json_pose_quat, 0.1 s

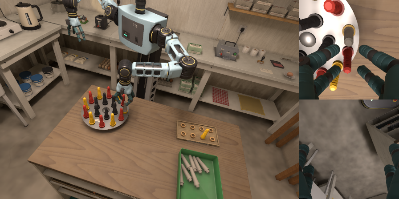R 310 -359 267, 0 0 -100, 0 100 0, 112, tips 19 -66 131, 19 66 131, -19 66 131, -19 -66 131. L 433 269 158, 0 0 -100, -47 88 0, 26, tips 18 21 131, 19 -21 131, -19 -21 131, -19 21 131. Base. Camera 892 738 829, -60 -39 -70, -64 76 13
{"right": {"position": [0.310, -0.359, 0.267], "rotation": [0.001, 0.000, -1.000, -0.001], "gripper": 0.112, "thumb": [0.019, -0.066, 0.131], "index": [0.019, 0.066, 0.131], "middle": [-0.019, 0.066, 0.131], "ring": [-0.019, -0.066, 0.131]}, "left": {"position": [0.433, 0.269, 0.158], "rotation": [0.000, -0.242, 0.970, 0.001], "gripper": 0.026, "thumb": [0.018, 0.021, 0.131], "index": [0.019, -0.021, 0.131], "middle": [-0.019, -0.021, 0.131], "ring": [-0.019, 0.021, 0.131]}, "base": [0.000, 0.000, 0.000]}

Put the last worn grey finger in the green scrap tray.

{"right": {"rotation": [0.000, 0.000, -1.000, -0.001]}, "left": {"position": [0.432, 0.269, 0.149], "ring": [-0.019, 0.022, 0.131]}}
